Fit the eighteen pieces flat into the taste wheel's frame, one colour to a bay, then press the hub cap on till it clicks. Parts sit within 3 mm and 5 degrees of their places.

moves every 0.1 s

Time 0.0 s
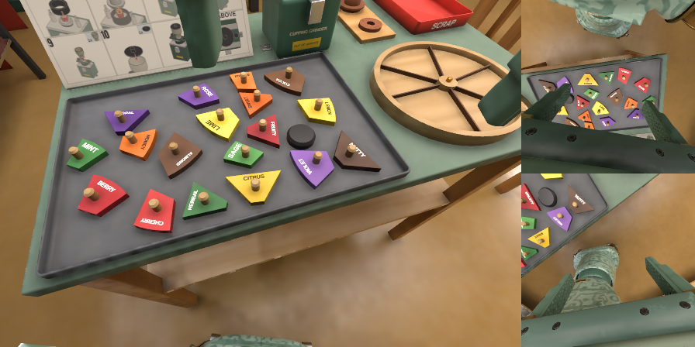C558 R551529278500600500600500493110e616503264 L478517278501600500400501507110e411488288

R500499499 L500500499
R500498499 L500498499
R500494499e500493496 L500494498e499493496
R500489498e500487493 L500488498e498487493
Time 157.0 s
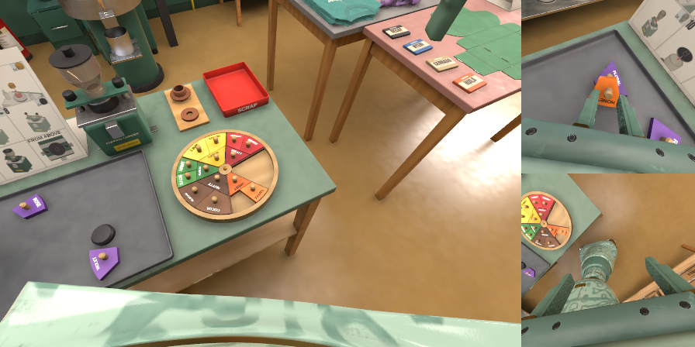C558 R553531306500600500600500493110e613498270 L328636291435574520530501595028e377576211

L494507502
L491510503
L492509502
L496505501500500500472
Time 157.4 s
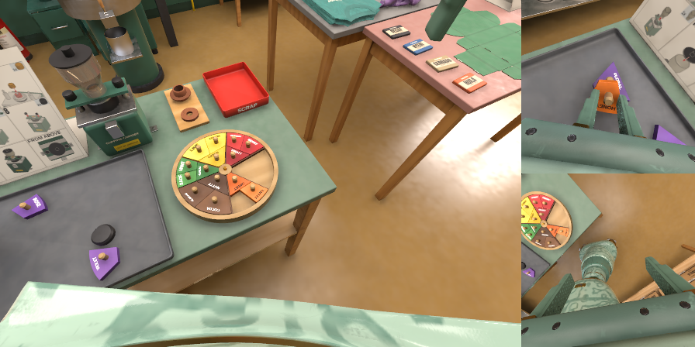C558 R553531306500600500600500493110e613498270 L325639292435574520530501595028e376577214

hold
L499500500
hold
L500499500
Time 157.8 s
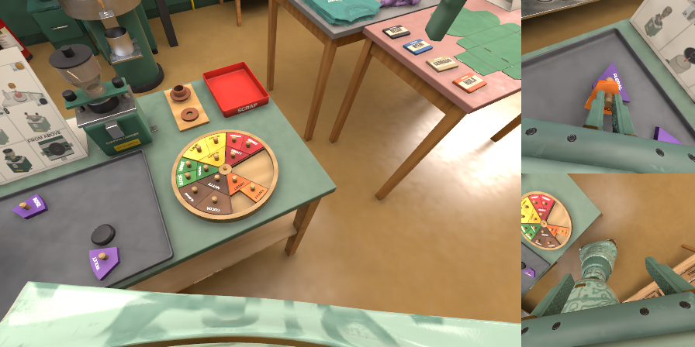C558 R553531306500600500600500493110e613498270 L324640292435574520530501595013e376577214

L501494499
L500488499
L500480500
L501475500
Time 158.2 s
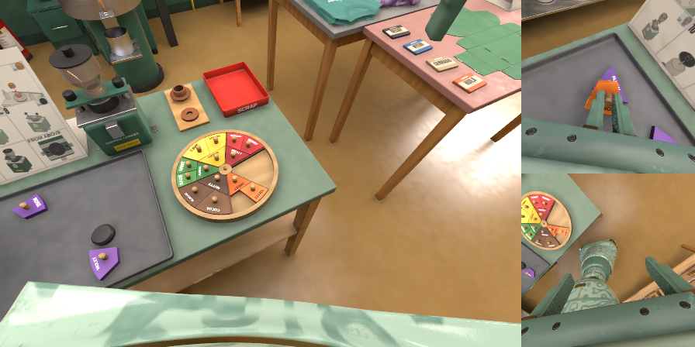C558 R553531306500600500600500493110e613498270 L324635292435574520530501595013e375575213

L506478501499501499500
L514485502497502498500
L530493505495503496500
L546498508494505494500e501505506
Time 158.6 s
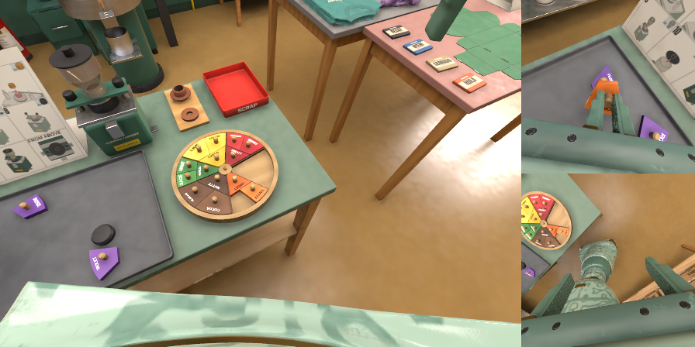C558 R553531306500600500600500493110e613498270 L331628293438576519533503594013e374573212

L559501511492506491500
L567502512491508488500
L571502512490509485500
L573502512490509483500
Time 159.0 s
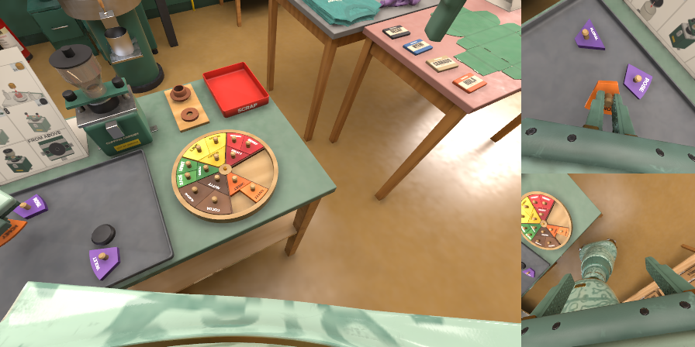C558 R553531306500600500600500493110e613498270 L358629298453587515544509589013e373574218

L572502512490509481500e490497534
L573501512490510480500e491497537
L574500512491510481500e494499540
L573500512493510482500e500504540
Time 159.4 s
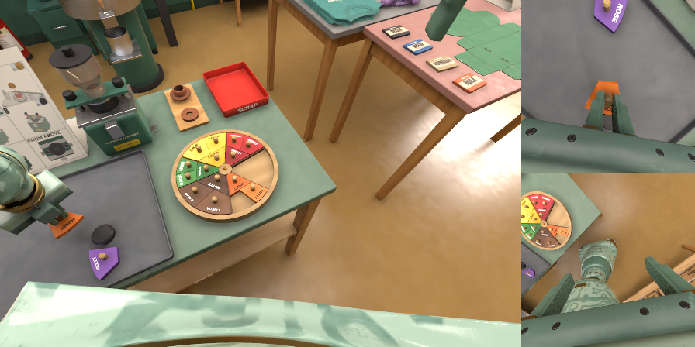C558 R553531305500600500600500493110e613498270 L389630302478597506558508581013e369573234

L572499512494510484500e508514539
L571499512496510487500e518524539
L571499513497510490500e525529540
L571499513498510493500e531530542
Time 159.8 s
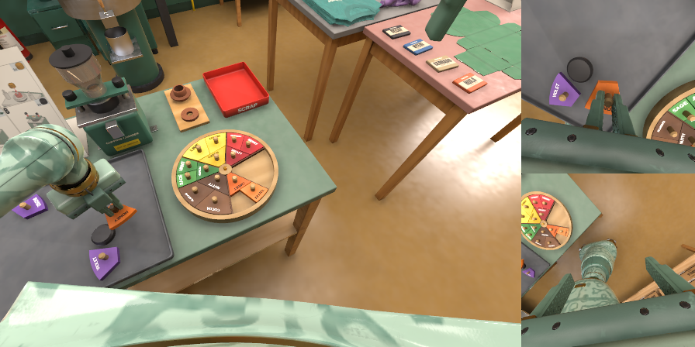C558 R553531306500600500600500493110e613498270 L418630307496600501569502572013e376581251

L570498514499510496500e537528544
L570498514500510498500e542525544
L569499513501510499500e546520543
L567499512501510499500e548515540
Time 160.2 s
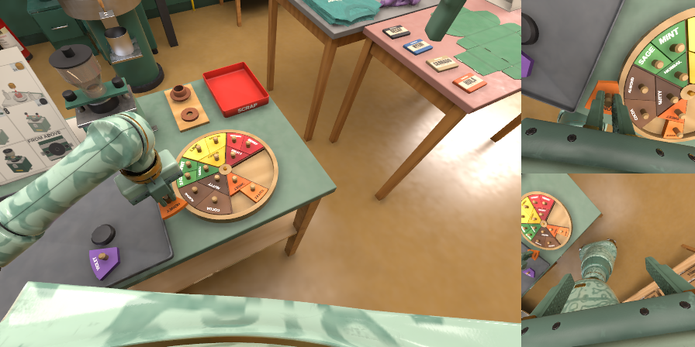C558 R553531306500600500600500493110e613498270 L447630313499600500579501561013e393592269

L566498512500510499500e548508540
L564498512500509500500e547501539
L558500511501508500500e545500530
L548503509501507499500e540504517
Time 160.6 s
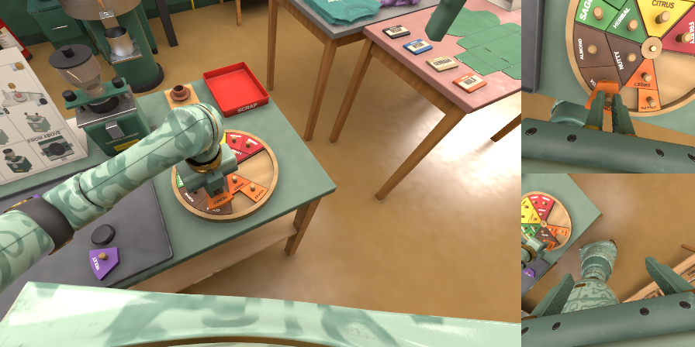C558 R553531306500600500600500493110e613498270 L474630318499600500587501550013e413593285

L534509506501505499500e532508505
L520514503500503499500e522511496
L509516501
L503515500
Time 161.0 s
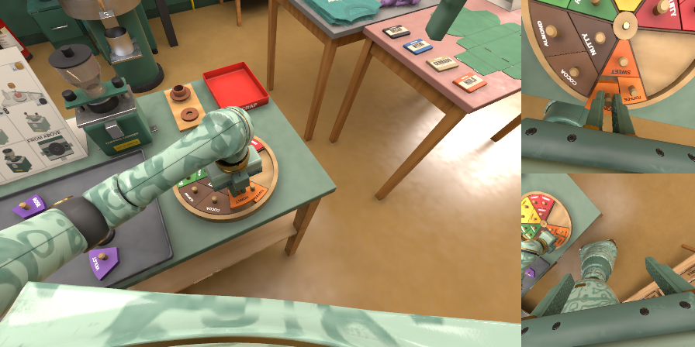C558 R553531305500600500600500493110e613498270 L484636319499600499589501545013e424597285

L501509500
L500505500
hold
hold
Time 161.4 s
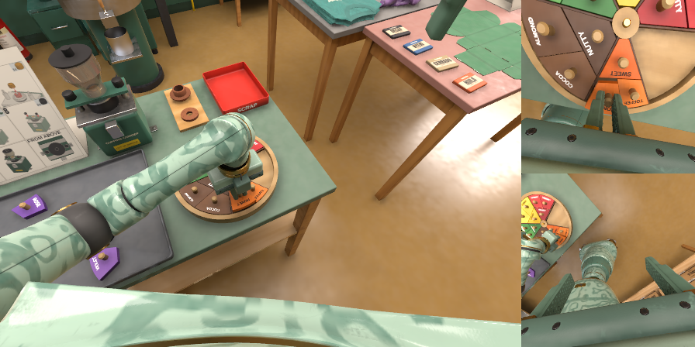C558 R553531305500600500600500493110e613498270 L485638320500600500589500545013e425598284

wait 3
L499502500501500501500
L499504500
L499504500501500501500
L500504500
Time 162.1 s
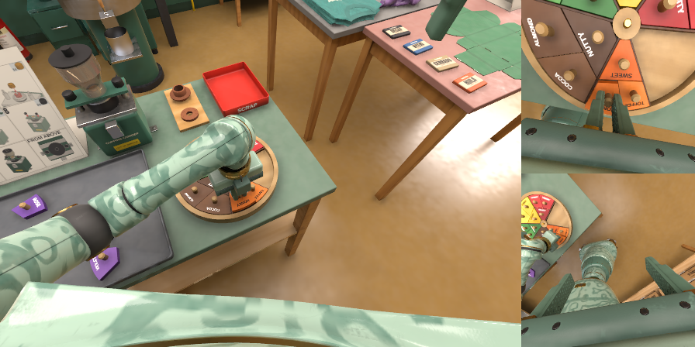C558 R553531305500600500600500493110e613498270 L484640320498600501589501545013e425598283

L500504499
L500504499
L500505500
L500505500
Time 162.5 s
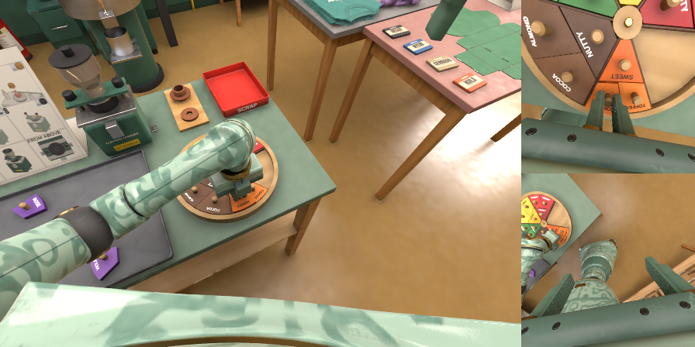C558 R553531305500600500600500493110e613498270 L484642320498600501589501545013e425599282

L500504500
L500503500
hold
L500500499
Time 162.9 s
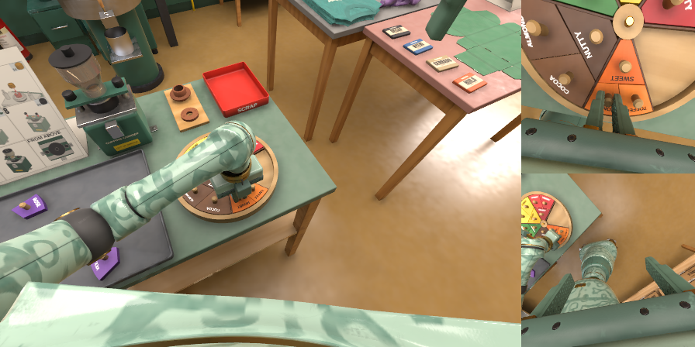C558 R553531305500600500600500493110e613498270 L484643320498600501589501545013e425600282

hold
hold
L500500499500500500512
hold
hold
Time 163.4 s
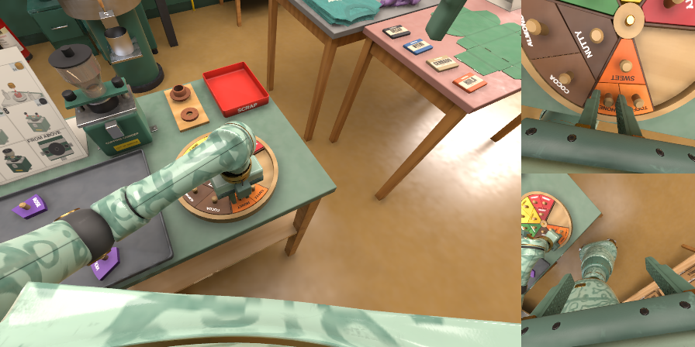C558 R553531305500600500600500493110e613498270 L484643319498600501589501545025e425600282

hold
L500499500
L499494500
L499488500
L499482500
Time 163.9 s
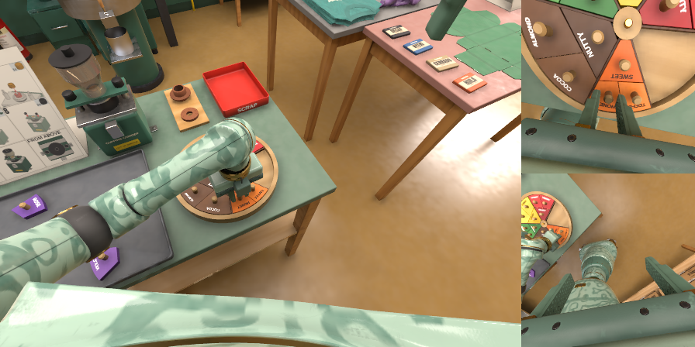C558 R553531305500600500600500493110e613498270 L484641320498600501589501545025e425599283

L497480500
L487484503500499500500e490494504
L475491506500498500503e482496498
L459497509500496500500e470496492
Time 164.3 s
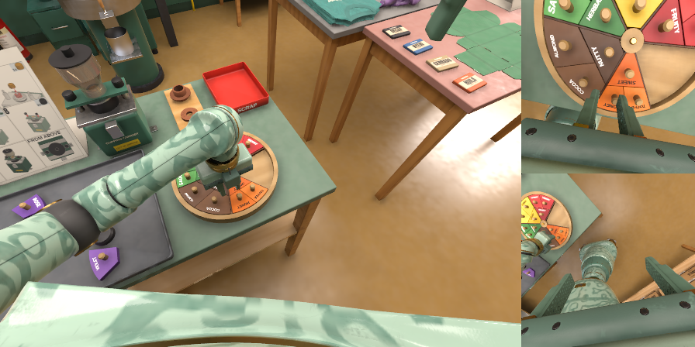C558 R553531306500600500600500493110e613498270 L477634322499600502588501547028e420596284

L446499512500494500500e462494488
L438500512499493500500e458492484
L437500510499494500500e459491481
L437500508500494500500e461490479
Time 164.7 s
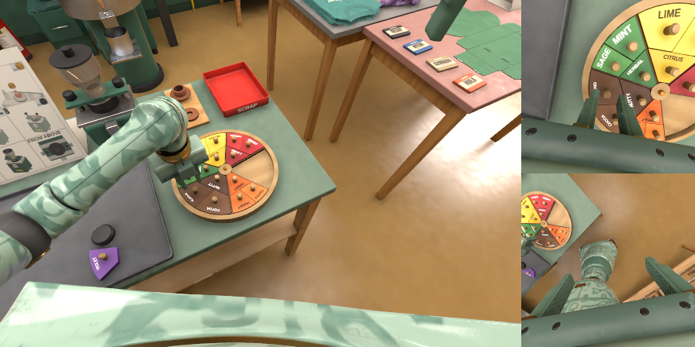C558 R553531306500600500600500493110e613498270 L451634326499600501583501555028e403593278

L436500506500493500500e463488477
L436500504500493500500e465487477
L436500502500493500500e467486476
L438501499500493500500e470485476
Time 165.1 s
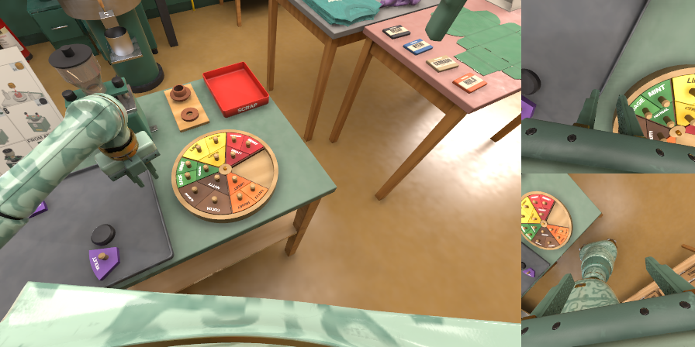C558 R553531305500600500600500493110e613498270 L423634328499600501577500564028e388588268

L438500497500493500500e473483476
L438500494500493500500e475482476
L439500492500493500500e477482476
L439500490500494500500e480482477
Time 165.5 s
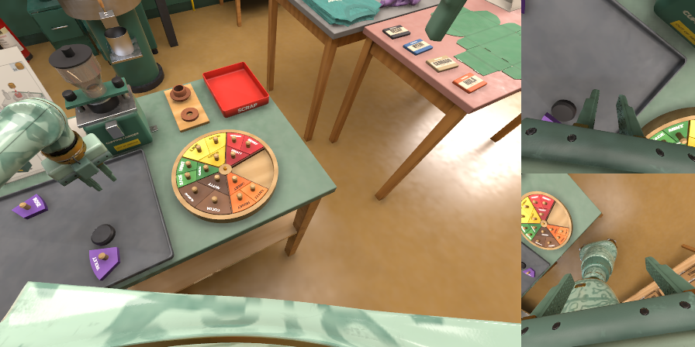C558 R553531306500600500600500493110e613498270 L397634326500600501571500571028e377580258

L439500488500494500500e482482477
L439500485500493501500e484482478
L439501483500493501500e487484479
L441500481500493500500e490486480
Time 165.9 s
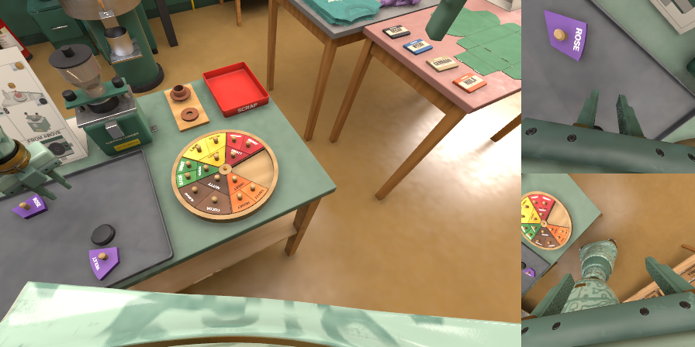C558 R553531306500600500600500493110e613498270 L371634319500600501564500577028e370573248

L441500479500493500500e492489482
L441500476500493500500e495492484
L442501474499493500500e497495486
L442501471499493501500e498497489
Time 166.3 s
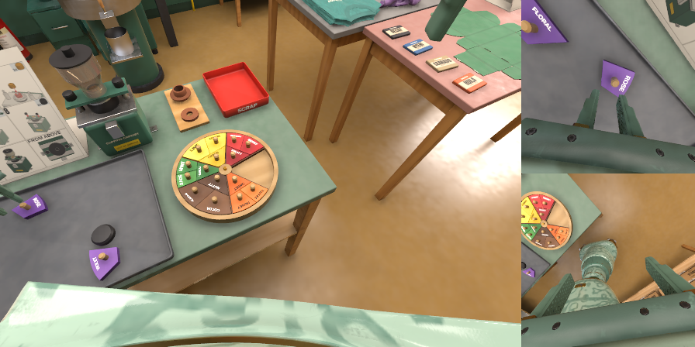C558 R553531306500600500600500493110e613498270 L349634311501600501557499582028e367569241

L443501470499493501500
L445501469500494501500
L451501470500494501500
L461501474500495501500
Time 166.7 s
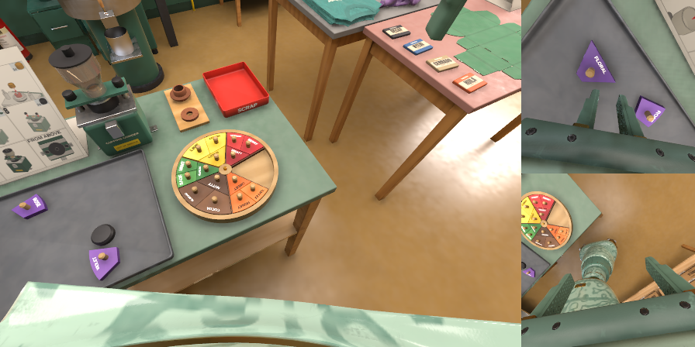C558 R553531305500600500600500493110e613498270 L324634297501600501548499588028e367568239

L472501481499497501500
L483502488499498501500
L492503494
L497503498
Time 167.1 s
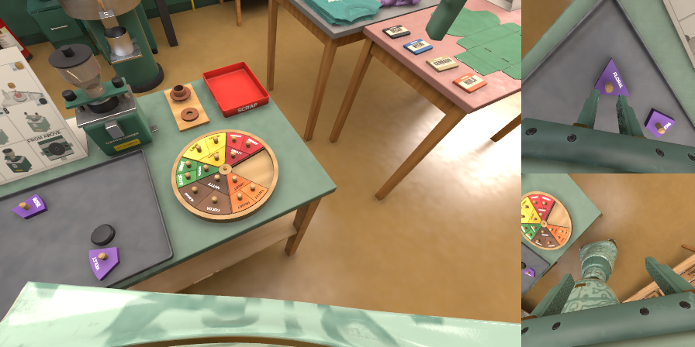C558 R553531305500600500600500493110e613498270 L317634292500600500546500589028e366567240

hold
L500501500
hold
hold
hold
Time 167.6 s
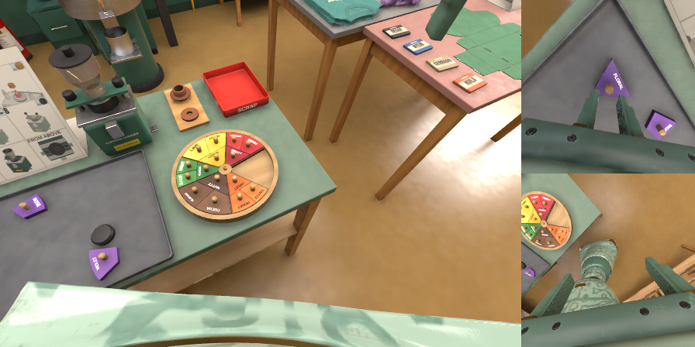C558 R553531305500600500600500493110e613498270 L317635292500600500546500589028e367567241

L500502500
L499506501
L499512502
L499515502
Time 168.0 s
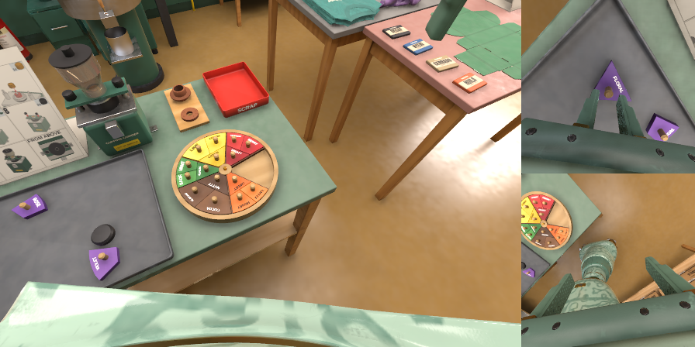C558 R553531305500600500600500493110e613498270 L317638293500600500546500589028e367568243

L500515501
L500513500
L500509500
L500504500500500500472
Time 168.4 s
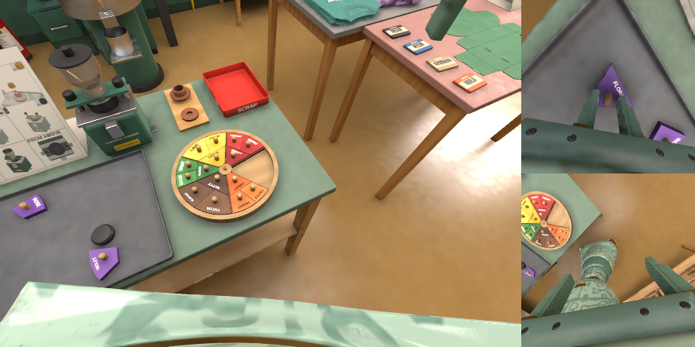C558 R553531305500600500600500493110e613498270 L317643293500600500546500589028e369571246

L500501500
hold
hold
L500499500
L500494500
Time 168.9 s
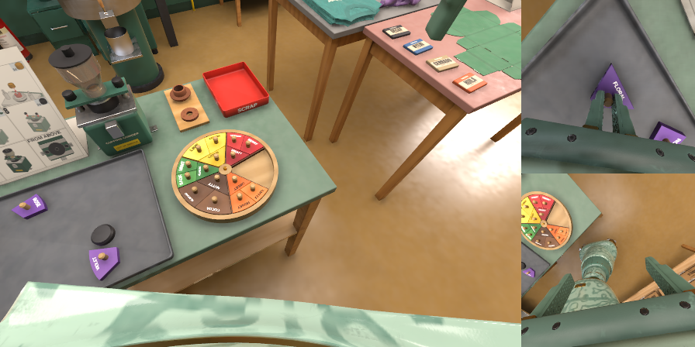C558 R553531305500600500600500493110e613498270 L317644293500600500546500589013e369571246

L500488500
L500478499
L501471498
L507473498500502500500
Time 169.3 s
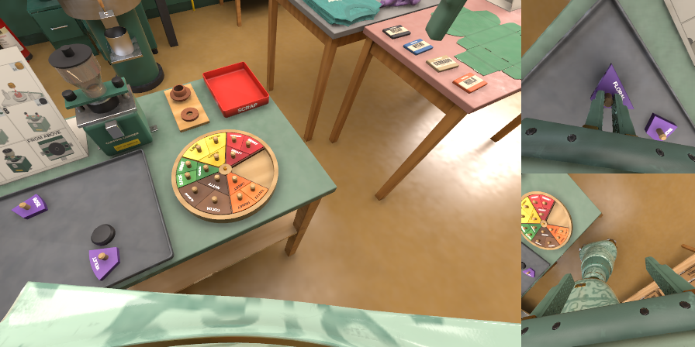C558 R553531305500600500600500493110e613498270 L317635293499600500546500589013e367567242

L516479499500504500500
L532488499500508499500
L547494498500512499500
L558498499500516499500
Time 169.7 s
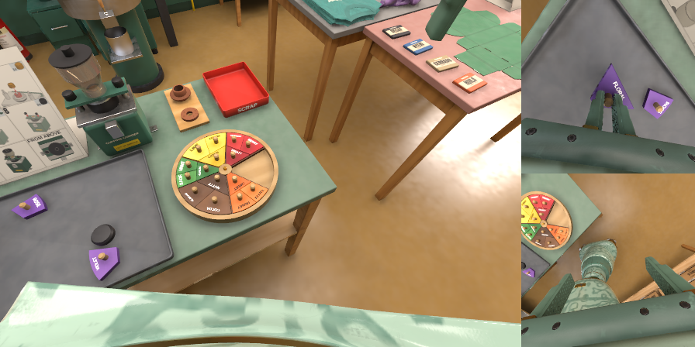C558 R553531305500600500600500493110e613498270 L329629293499600500556500583013e367567231

L564499501499518499500
L567500503499518499500
L567500505500518499500
L567500507500518498500e502503497
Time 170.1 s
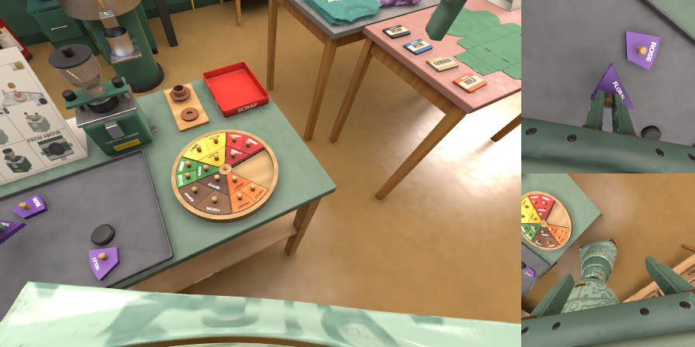C558 R553531305500600500600500493110e613498270 L357629294498600500575501566013e369569223

L566500509500519499500e500502506
L566500511500519499500
L566499512500519499500
L565499514500519499500e493494533
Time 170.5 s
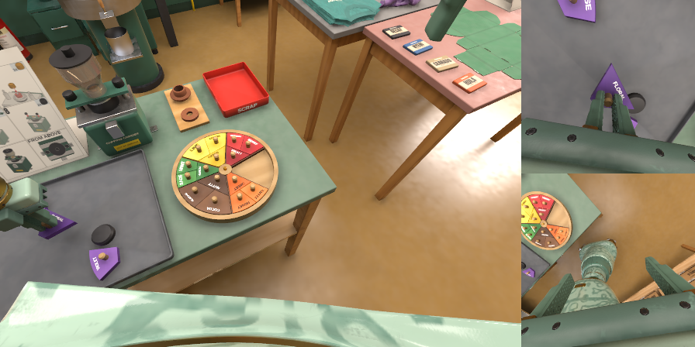C558 R553531306500600500600500493110e613498270 L384630298499600500590501543013e367568229

L565499516500519499500e497500541
L564499518500518498500e505512544
L562499519501518498500e516526543
L563499522501519499500e527537544
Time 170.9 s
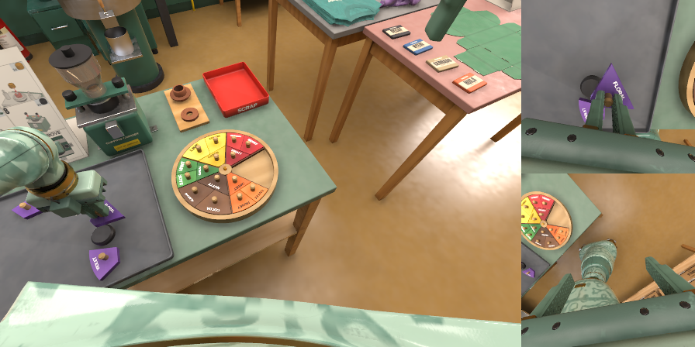C558 R553531306500600500600500493110e613498270 L410630305499600499598501518013e369572247

L563498524501519499500e535539546
L563498525501519499500e540534548
L561499526501519500500e543528547
L560498528501519500500e547522546
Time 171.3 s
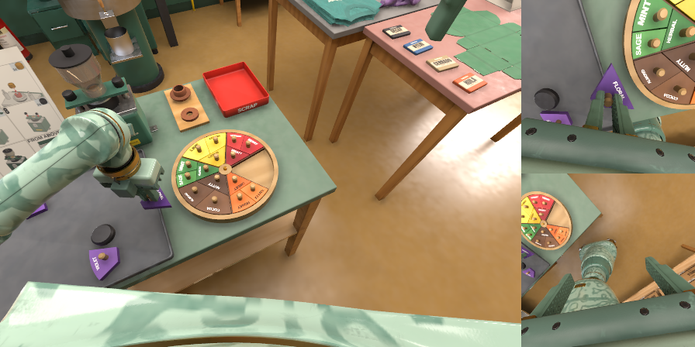C558 R553531305500600500600500493110e613498270 L437630315499600499600500490013e386587267

L559498529501519500500e550516543
L559498530501519499500e553511540
L559498532501518499500e556507536
L557499533501518500500e558504532
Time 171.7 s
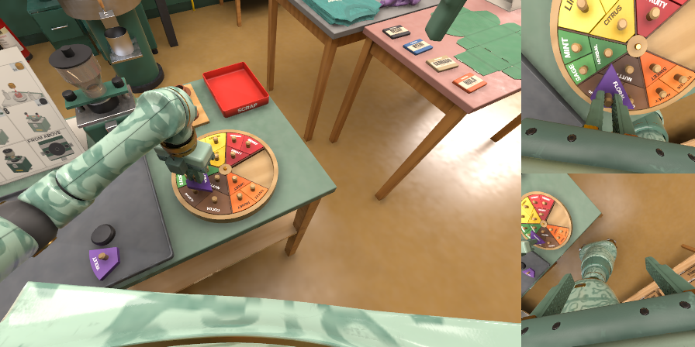C558 R553531306500600500600500493110e613498270 L462630328500600499593500464013e408592284

L554499533501517500500e557501527
L546501529501514499500e550498519
L537504524501512499500
L524511516502508499500
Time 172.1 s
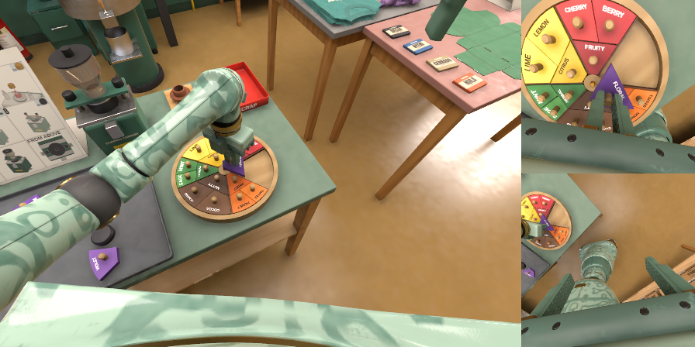C558 R553531306500600500600500493110e613498270 L481631340499600499583500444013e430591293

L514517510501504499500
L505518505
L500515502501500499500
L499510499
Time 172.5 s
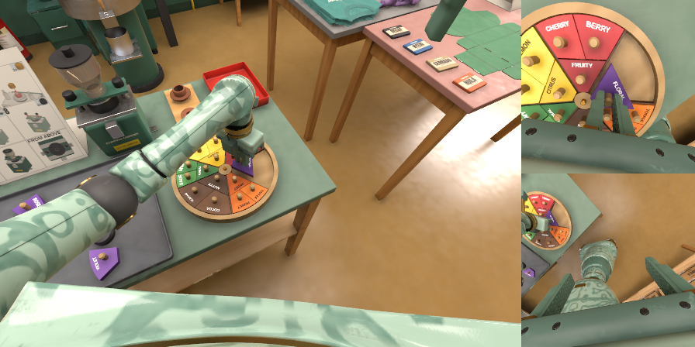C558 R553531306500600500600500493110e613498270 L485637343500600499581500441013e435592293

L499506499
L500502499500500500500
hold
hold
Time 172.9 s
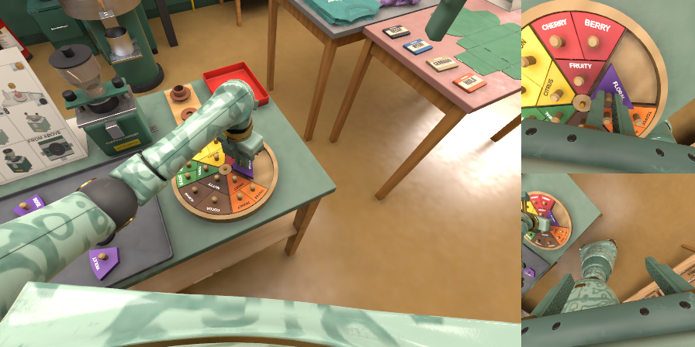C558 R553531306500600500600500493110e613498270 L485639343500600500581500441013e435592292

L499500500
hold
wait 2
L500501499
L500502499
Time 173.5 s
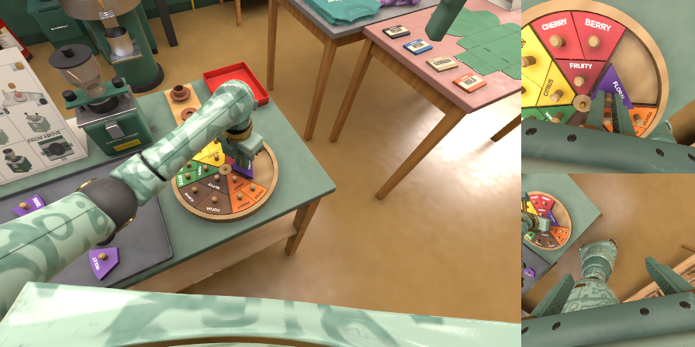C558 R553531306500600500600500493110e613498270 L485640343500600500581500441013e435592292

L500503500
L500503500
L500503500
L499504500
